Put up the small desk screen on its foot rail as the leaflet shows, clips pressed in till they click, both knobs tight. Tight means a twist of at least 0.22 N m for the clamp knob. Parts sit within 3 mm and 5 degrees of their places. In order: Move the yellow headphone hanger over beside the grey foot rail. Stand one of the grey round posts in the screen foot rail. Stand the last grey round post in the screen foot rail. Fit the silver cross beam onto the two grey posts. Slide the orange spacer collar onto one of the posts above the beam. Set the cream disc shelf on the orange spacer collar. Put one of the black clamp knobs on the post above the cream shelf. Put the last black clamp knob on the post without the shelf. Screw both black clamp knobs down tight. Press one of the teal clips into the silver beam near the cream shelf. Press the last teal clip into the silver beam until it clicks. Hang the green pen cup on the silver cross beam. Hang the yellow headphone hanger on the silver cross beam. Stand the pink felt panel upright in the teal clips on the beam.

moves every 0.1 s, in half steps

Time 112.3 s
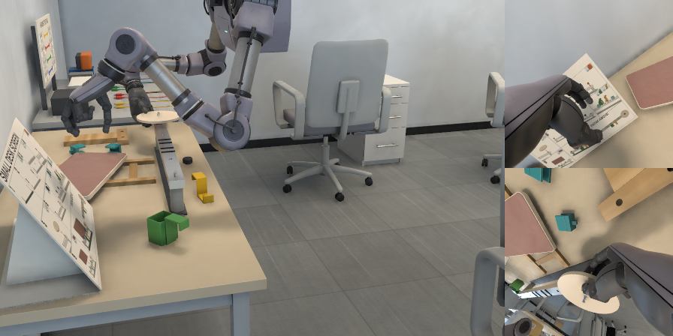C520 R406618711553503415494600500017t515538623i523571625m505569625r488542557l472540552e463583775 L404589559500600500597500523053t515487624i524420625m505419626r489460566l473463560e486596573

Rt500484501m500506500r500498506l500499505
Rr500500505l500499504
Rt500495500i500502500m500501500l500499504
R498500501t500494500i500505500m500504500r500500503
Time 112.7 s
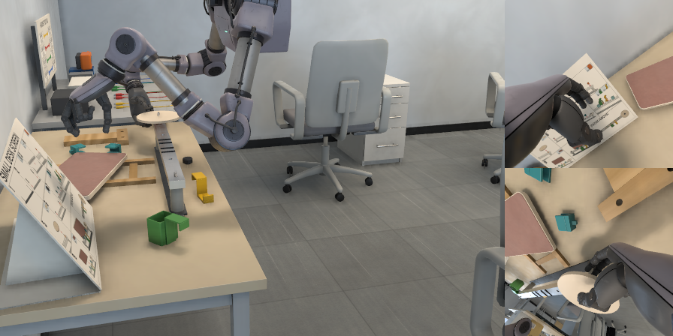C520 R406618710553503415494600500040t515522624i524580625m505575625r489540564l473538557e463583775 L404589559500600500597500523053t515487624i524420625m505419626r489460566l473463560e486596573

R496500501t500493500m500504500
R491500504i500503500
R486500508i500499500
R482500509
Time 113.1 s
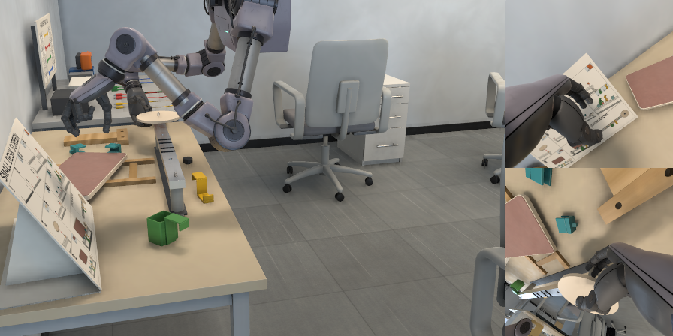C520 R404618711553503415494600500051t515515624i524584625m505579625r489540566l473538559e461583774 L404589559500600500597500523053t515487624i524420625m505419626r489460566l473463560e486596573

R478500510i500497500
R476496510
R476490512i500497500
R478478512i500497500
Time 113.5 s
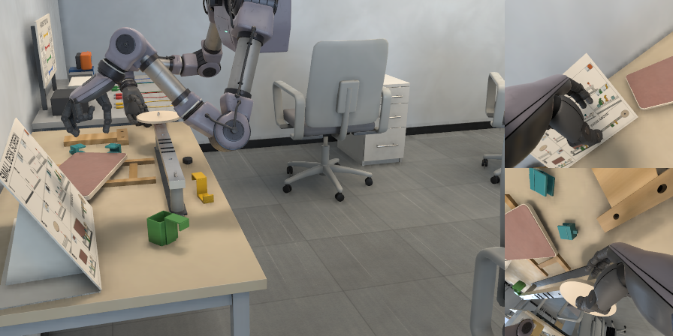C520 R400617714553503415494600500050t515515624i524581625m505579625r489540566l473538559e457583773 L404589559500600500597500523053t515487624i524420625m505419626r489460566l473463560e486596573

R482462509
R487446507
R491434506
R493432504
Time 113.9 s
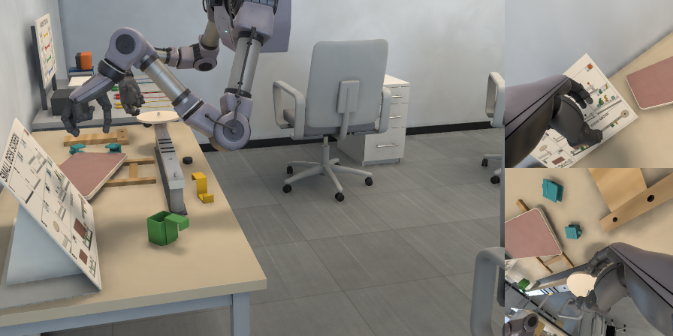C520 R397606715553503415494600500049t515515624i523579625m505579625r489540566l473538559e454577778 L404589559500600500597500523053t515487624i524420625m505419626r489460566l473463560e486596573

R496440501
R498458501
R500474500
R500488500
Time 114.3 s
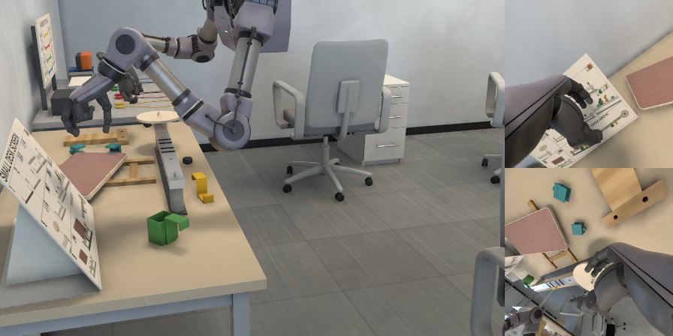C520 R396597716553503415494600500049t515515624i523579625m505579625r489540566l473538559e452571783 L404589559500600500597500523053t515487624i524420625m505419626r489460566l473463560e486596573

hold
hold
hold
R500498500 L500498500
R500490500e500490500 L500490500e500490500
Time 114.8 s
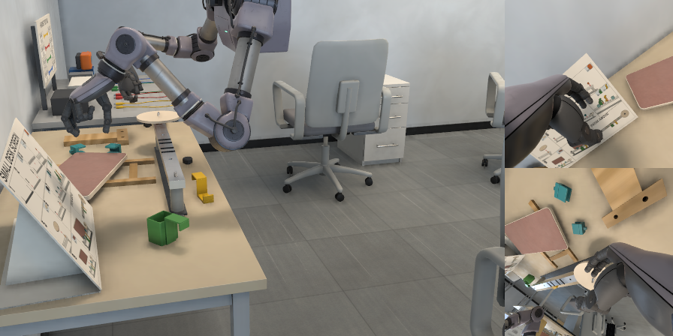C520 R396596716553503415494600500049t515515624i523579625m505579625r489540566l473538559e452570783 L404589559500600500597500523053t515487624i524420625m505419626r489460566l473463560e486596573

R500478500e499478498 L500476500e500476500
R500466500e499464498 L500464500e501464502
R500456500e500456500 L500456500e498456501
R500446500e499448504 L500448500e495452497
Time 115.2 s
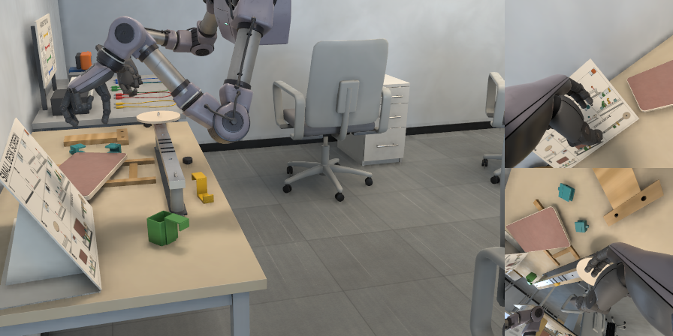C520 R396589716553503415494600500049t515515624i523579625m505579625r489540566l473538559e452563783 L404582559500600500597500523053t515487624i524420625m505419626r489460566l473463560e485590573

R500448500e499450504 L500448500e495454497
R500450500e499452502 L500450500e495454497
R500460500e500460500 L500460500e500458500
R500458500e500458500 L500458500e500458500
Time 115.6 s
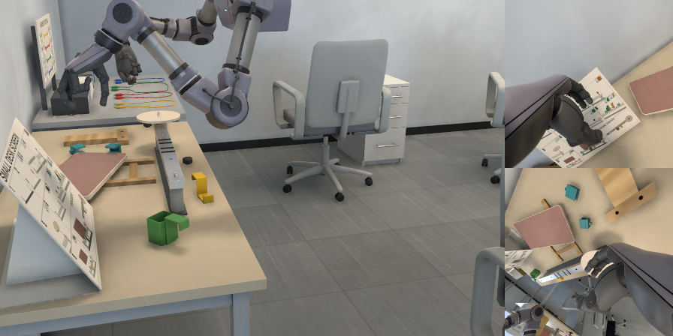C520 R396579716553503415494600500049t515515624i523579625m505579625r489540566l473538559e452553784 L404573559500600500597500523053t515487624i524420625m505419626r489460566l473463560e485580572

R500458500e500458500 L500458500e500458500
R500460500e500458500 L500460500e500458500
R500460500e500460500 L500460500e500458500
R500458500e500458500 L500458500e500458500
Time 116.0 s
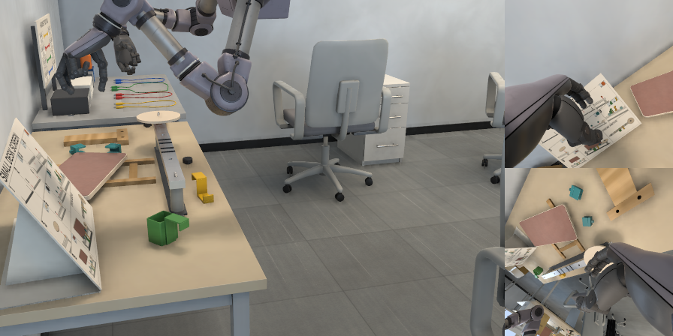C520 R396570716553503415494600500049t515515624i523579625m505579625r489540566l473538559e452545784 L404563559500600500597500523053t515487624i524420625m505419626r489460566l473463560e485571572

R498458501e500458500 L500458500e500458500
R500458500e500458500 L500460500e500458500
R500462500e500460500 L500462500e502460501
R500460500e500460500 L500460500e500458500
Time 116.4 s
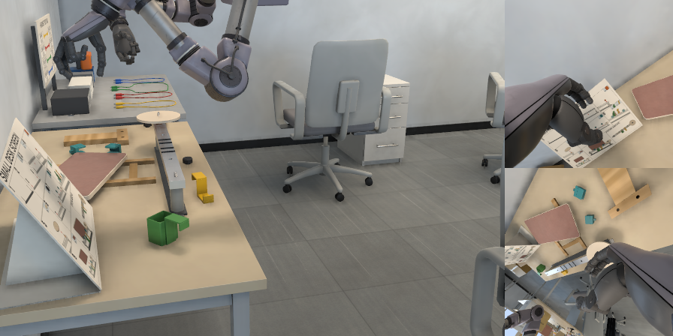C520 R396562716553503415494600500049t515515624i523579625m505579625r489540566l473538559e452536784 L404555559500600500597500523053t515487624i524420625m505419626r489460566l473463560e485563573

R500460500e500458500 L500458500e500458500
R500458500e500458500 L500458500e500458500
R500464500e501462498 L500464500e503460503
R500474500e502470493 L500474500e507466504
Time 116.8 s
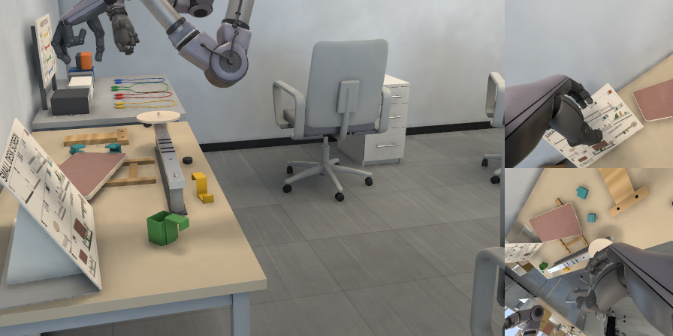C520 R396553716553503415494600500049t515515624i523579625m505579625r489540566l473538559e452527784 L404546559500600500597500523053t515487624i524420625m505419626r489460566l473463560e485554573

R500488500 Le507480504
hold
hold
hold
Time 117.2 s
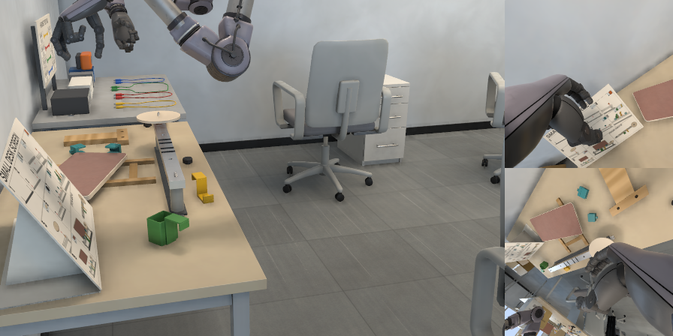C520 R396551716553503415494600500049t515515624i523579625m505579625r489540566l473538559e452526783 L404545559500600500597500523053t515487624i524420625m505419626r489460566l473463560e486551573

hold
R500504508503500503500 L500498500
R498512517510500506500
R498524533520500511500
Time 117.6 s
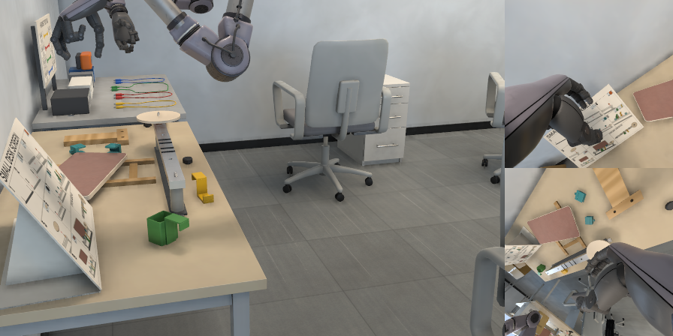C520 R396553718553509416491599505049t515515624i523579625m505579625r489540566l473538559e452525784 L404544559500600500597500523053t515487624i524420625m505419626r489460566l473463560e486551573

R498534548527500518500
R499546566537500523500
R498558577544500528500
R498564585549502530500
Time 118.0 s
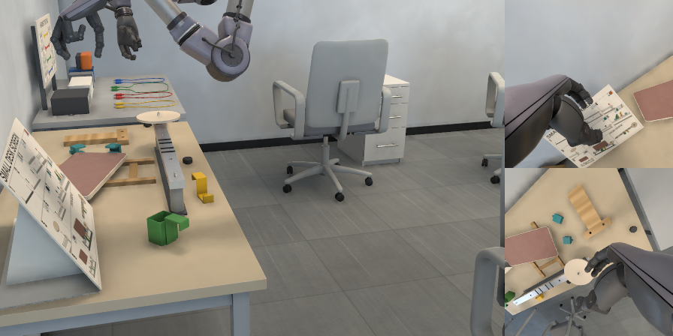C520 R395565733548541423474591532049t515515624i523579625m505579625r489540566l473538559e457518790 L404544559500600500597500523053t515487624i524420625m505419626r489460566l473463560e486551573

R498566587552502532500
R498566587552500534500
R498570587554500533500
R498572587552502534500
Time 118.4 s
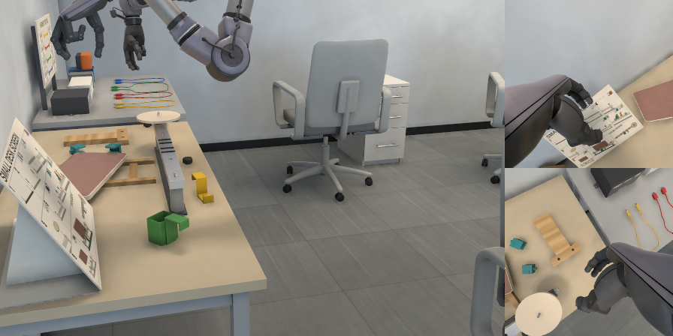C520 R394581753535576445456565562049t515515624i523579625m505579625r489540566l473538559e464512795 L404544559500600500597500523053t515487624i524420625m505419626r489460566l473463560e486551573

R500572585552502534500
R500572585552502534500
R501576584552502534500
R503582576549502530500
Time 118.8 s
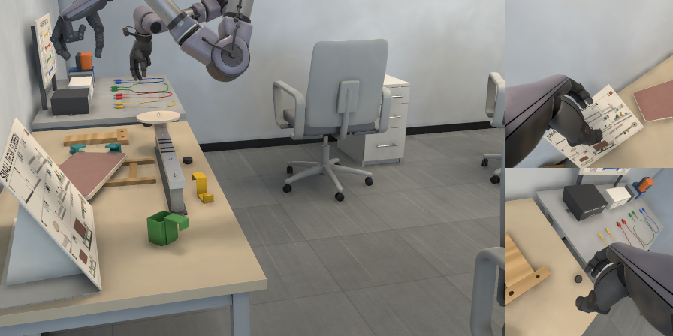C520 R393597772514596477445527579049t515515624i523579625m505579625r489540566l473538559e478527787 L404544559500600500597500523053t515487624i524420625m505419626r489460566l473463560e486551573

R503586565542502526500
R503594549535502522500
R503596534525502516500
R502586516513500509500
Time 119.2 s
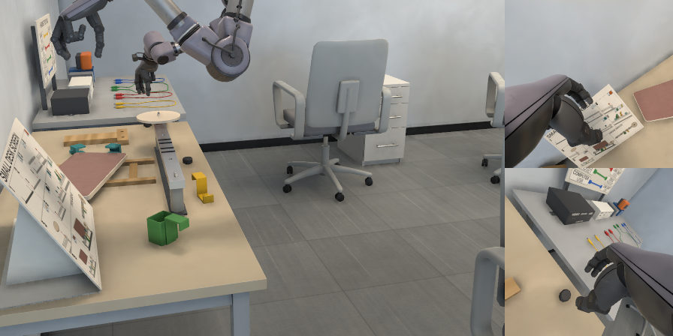C520 R393613782502600497444504583049t515515624i523579625m505579625r489540566l473538559e486543770 L404544559500600500597500523053t515487624i524420625m505419626r489460566l473463560e486551573

R500576506507500504500
R500552500
R501532498501502502500
R502516499
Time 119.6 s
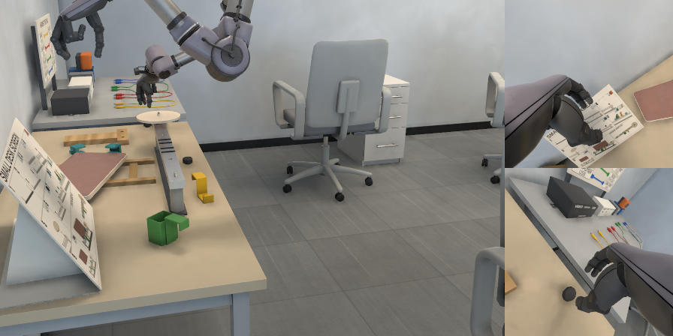C520 R393625783500600500444500583049t515515624i523579625m505579625r489540566l473538559e485549761 L404544559500600500597500523053t515487624i524420625m505419626r489460566l473463560e486551573

hold
R498500501
hold
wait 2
R500510500
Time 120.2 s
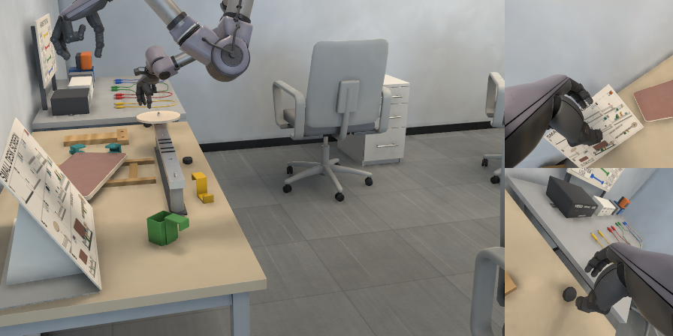C520 R393626783500600500444500583049t515515624i523579625m505579625r489540566l473538559e485549761 L404544559500600500597500523053t515487624i524420625m505419626r489460566l473463560e486551573

R500522500
R502538499
R502550499
R502560499
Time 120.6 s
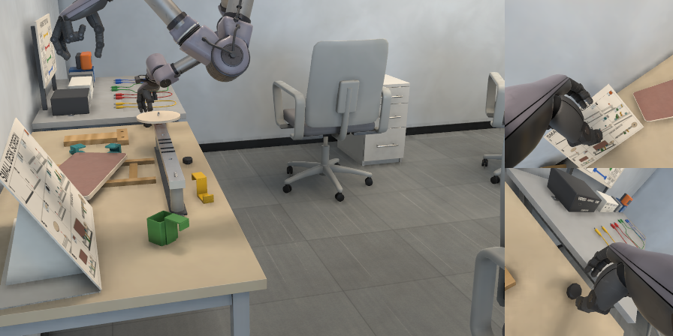C520 R393633783500600500444500583049t515515624i523579625m505579625r489540566l473538559e482552757 L404544559500600500597500523053t515487624i524420625m505419626r489460566l473463560e486551573

R500560500
R500550500
R500534500
R500518500
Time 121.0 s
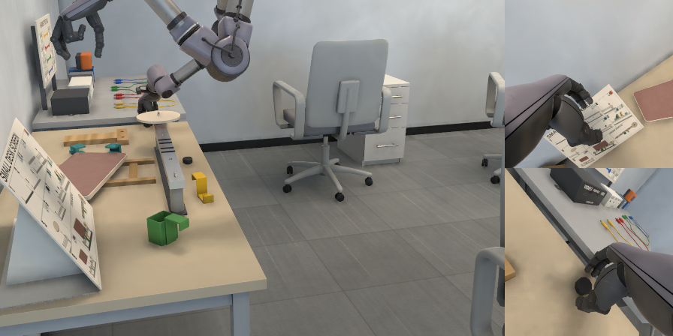C520 R393644783500600500444500583049t515515624i523579625m505579625r489540566l473538559e477554751 L404544559500600500597500523053t515487624i524420625m505419626r489460566l473463560e486551573

R500510500
hold
hold
hold
R501504502t500503500i500497500m500497500
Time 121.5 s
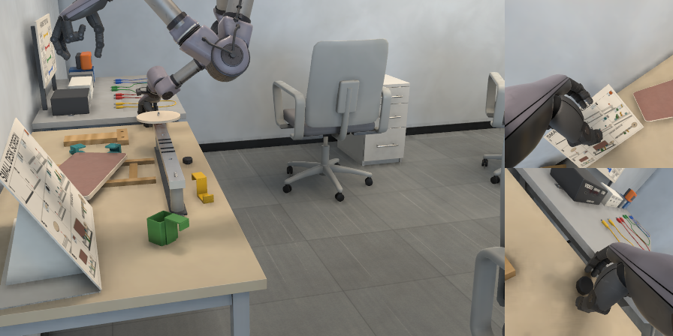C520 R393645783500600500444500583049t515515624i523579625m505579625r489540566l473538559e477555750 L404544559500600500597500523053t515487624i524420625m505419626r489460566l473463560e486551573

R502508501500502500500t500505500i500495500m500496500
Rm500495500
Rt500504500i500496500m500496500
Rt500503500i500496500m500496500
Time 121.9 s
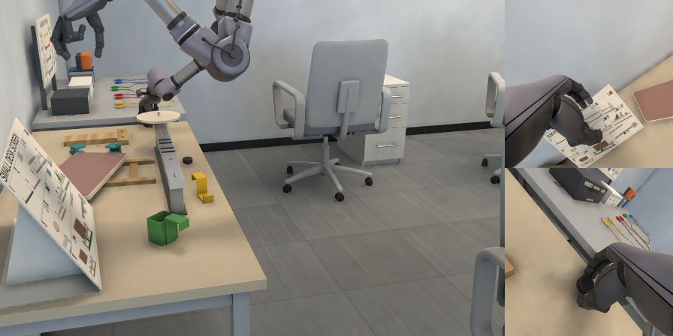C520 R394646783500600500445500583039t515520624i523574625m505574625r489540566l473538559e476555750 L404544559500600500597500523053t515487624i524420625m505419626r489460566l473463560e486551573

Rt500503500i500496500m500496500
Rt500504500i500496500m500496500
Rt500504500i500496500m500496500
Rt500504500i500496500m500496500
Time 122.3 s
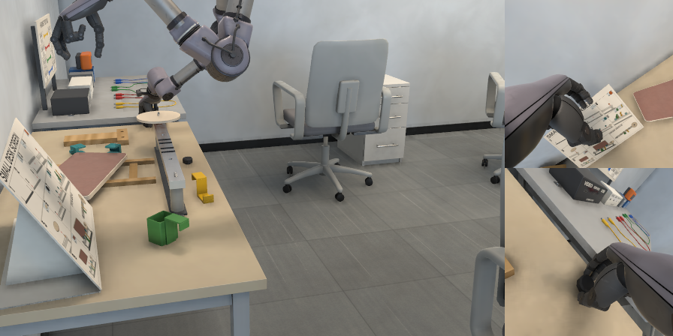C520 R393646783500600500445500583030t515524624i522569625m505569625r489540566l473538559e476555750 L404544559500600500597500523053t515487624i524420625m505419626r489460566l473463560e486551573

Rt500499500i500501500m500496500
Rm500496500
Rt500502500i500499500m500501500
R500498500t501508499i500496500m500499499r500500499l500500499 Lt500498500i500502500m500502500
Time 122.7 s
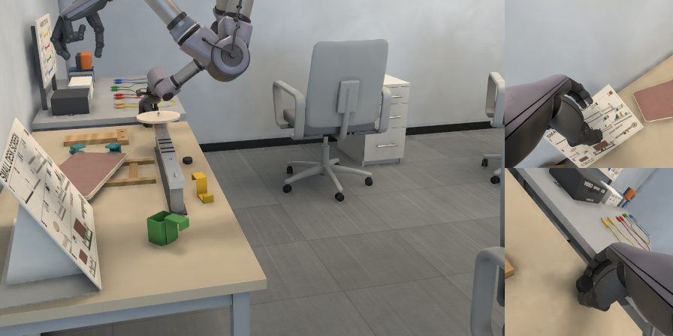C520 R393646783500600500445500583030t515523624i523570625m505565625r489540566l473538559e476555750 L404544559500600500597500523053t515487624i524420625m505419626r489460566l473463560e486551573

R498490501t501511498i500495499m500497499r500500497l500500497 L502504499500496500500t500496500
R498478501i500495499 L503510497500492500500t501489499i500505500m500505499r500500498l500500498
R500458500t501509498i500494499m500496499r500500497l500500498 L505522497500488500500t500498500i500501500m500502500r500500501l500499500
R502438499t501511497i499493498m500496498r500500497l500500498 L509532496500482500500t500502500m500499500r500500501l500500501
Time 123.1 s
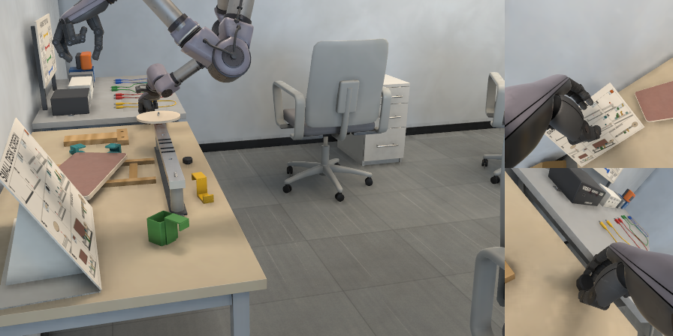C520 R393642783500600500445500583026t515526624i522568625m505565625r489540563l473538556e479554752 L405546558500600500596500527042t515480624i523423625m505423625r489460565l473463559e487553575

R501412502t501513497i499492498m500495498r500500497l500500498 L515544494500472500500m500498500l500500501
R499394502t501515496i499491498m500494498r500500497l500500498 L516554492500466500500t500503500i500499500m500499500
R499392496500496500500t502517495i499490497m500493497r500501497l500501498 L518564491500460500500
R498394484500492500500t502518495l500501498 L522570488498454501500
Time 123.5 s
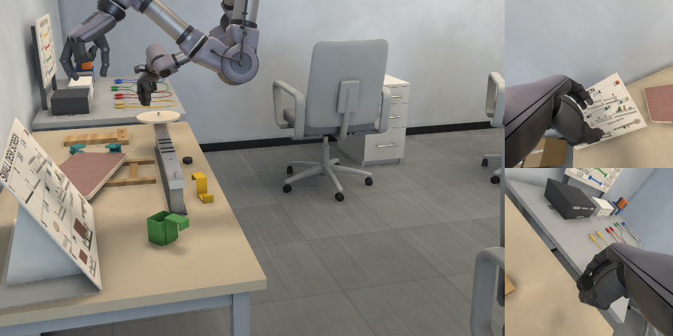C520 R393621783499600500444499583024t514527624i522568625m505564625r489540559l473538554e486547764 L408557556500600501587500549048t515484624i523422625m505421625r489460566l473462560e492557585

R496404468499482498500t503519495i499488497m500492497r500501498l500501498 L524576488498452499500
R494422452499470498500r500501498l500501498 L524576488498452499500
R490442430499458498500 L524576488498452501500
R490456414500450500500 L524576488498450501500
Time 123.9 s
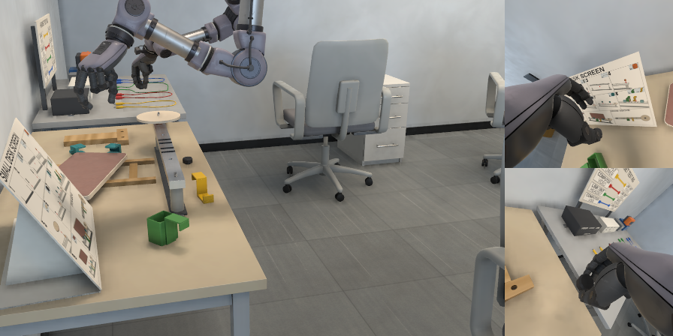C520 R392605775500600500432500573024t514527624i522568625m505564624r488542557l472540551e490541771 L412571554500600500568500574048t515485624i523422625m505421625r489460566l473462560e498560598

R489466402500444500500r500501499 L524576488500450500500
R488470398500438500500 L522574488500452500500
R486472392498436501500 L524576488500452500500
R487472396498438499500 L522572488498454501500
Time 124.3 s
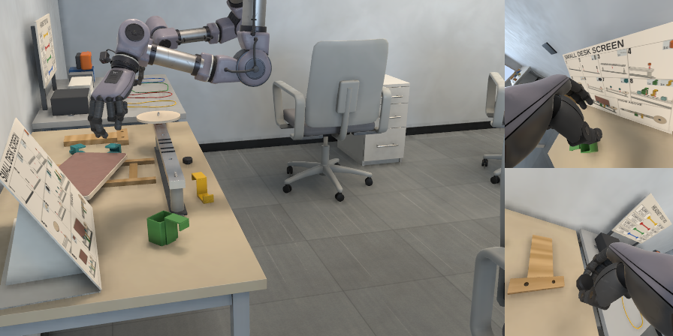C520 R390597752500600501406499534024t514527624i522568625m505564624r488543556l472540551e493546764 L418589551500600501534499594048t515485624i523422625m505421625r489460566l473462560e500561603

R487472394498438499500 L520568489498456501500
R486474400498440501500 L518558489500462500500
R488478414498448501500 L514548492500470500500
R490482432498460501500 L511536493500476500500
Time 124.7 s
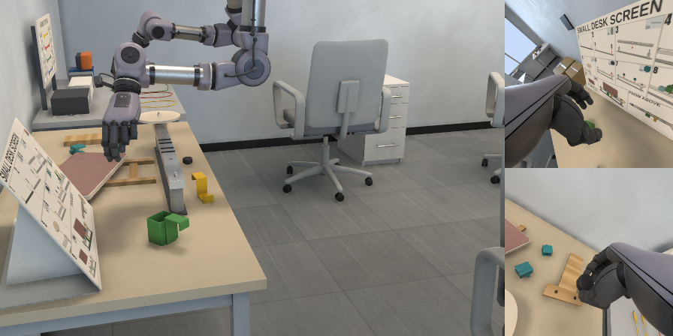C520 R387592733500600501400500496024t514527624i522568625m505564624r488543556l472540551e490553752 L422601549500600500508500600048t515485624i523422625m505421625r489460566l473462560e499561605

R494488454499472498500 L507524496500484500500
R497492472499484498500 L505514497500490500500
R498496486498492501500
hold
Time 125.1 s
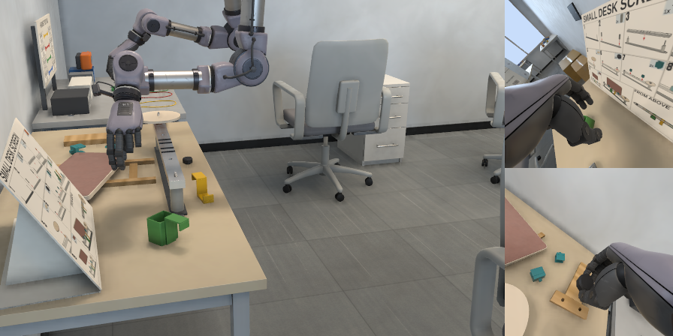C520 R386589724500600500403500477024t514527624i522568625m505564624r488543556l472540551e488555747 L423605548499600500497500600048t515485624i523422625m505421625r489460566l473462560e498561604

hold
hold
B498500497
B493500490
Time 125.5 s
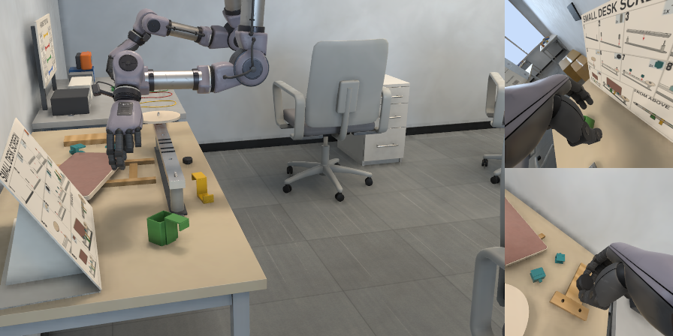C520 R386589724499600500403499477024t514527624i522568625m505564624r488543556l472540551e488555747 L423605548499600500498500600048t515485624i523422625m505421625r489460566l473462560e499561604

B485500479
B477500468
B469499457
R502502501 L502502501 B462498448
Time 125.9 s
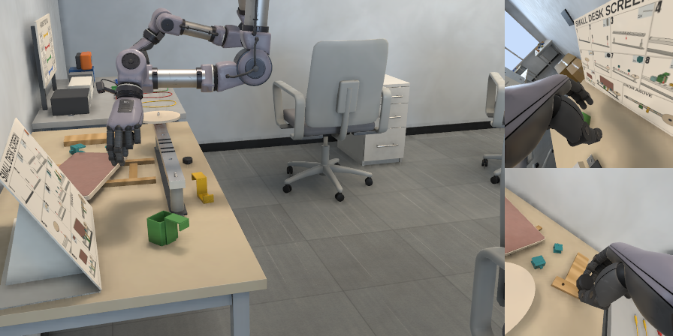C520 R400589736499600500401499486024t514527624i522568625m505564624r488543556l472540551e504555750 L421605557500600500506500600048t515485624i523422625m505421625r489460566l473462560e502561607

B455496439
B450493432
L502500499500500500500 B445490426
B443486423
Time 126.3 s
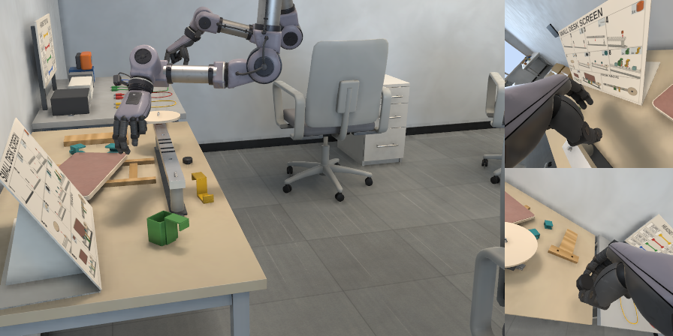C520 R430589757500600500400500503024t514527624i522568625m505564624r488543556l472540551e540555754 L422605578500600500523500597048t515485624i523422625m505421625r489460566l473462560e510561614

B441482419
B442480418
B442480419
B444481422
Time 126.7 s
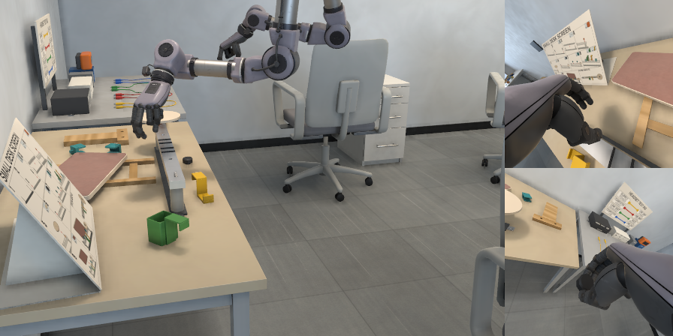C520 R485589786499600500404499529024t514527624i522568625m505564624r488543556l472540551e585555755 L429606615500600500548500588048t515485624i523422625m505421625r489460566l473462560e522561626

B447482426
B450482430
B456484438
B461485445
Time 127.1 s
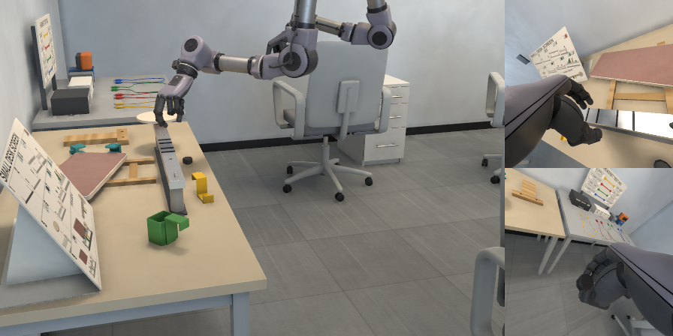C520 R531589798499600500412499548024t514527624i522568625m505564624r488543556l472540551e622555747 L441606642500600500565500576048t515485624i523422625m505421625r489460566l473462560e535561634

B468488455
B476490465
B484494477
B492497488
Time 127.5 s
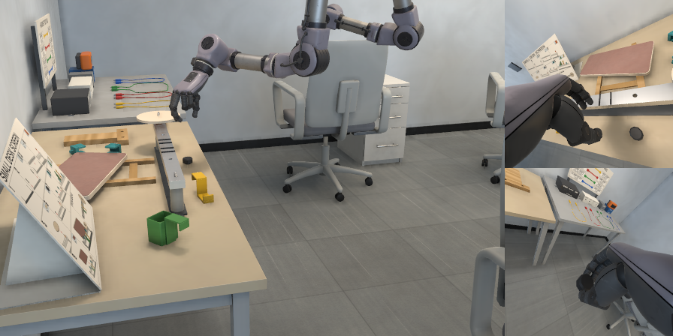C520 R555590800499600500418499557024t514527624i522568625m505564624r488543556l472540551e641555740 L450606654500600500572500569048t515485624i523422625m505421625r489460566l473462560e542561637

hold
hold
R498498501499500498500
hold
